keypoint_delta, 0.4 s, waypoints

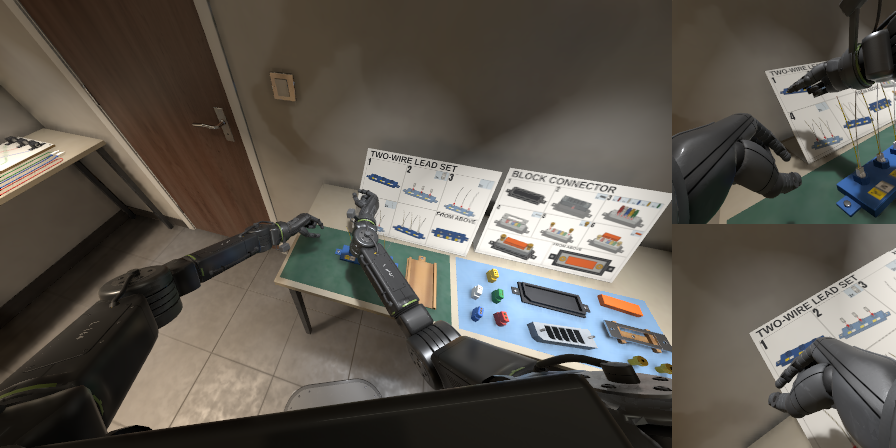R 73 510 547, -46 20 87, 85 -20 49, 1, tips 13 29 105, 13 49 106, 5 37 62, -9 34 55, -18 33 50. L -56 599 460, 68 73 10, -40 48 -78, 8, tips 13 -24 105, 13 -54 105, 5 -37 62, -8 -34 55, -18 -33 50. Base. Camera 695, 0 77 63, 100 0 0

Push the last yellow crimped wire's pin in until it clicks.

R448486509497493499504490503t500500499i500500500m500500500r500500500l501500500 L500499499498503497502498504t501500500i500500500m500500499r500500500l500500500 B500500500
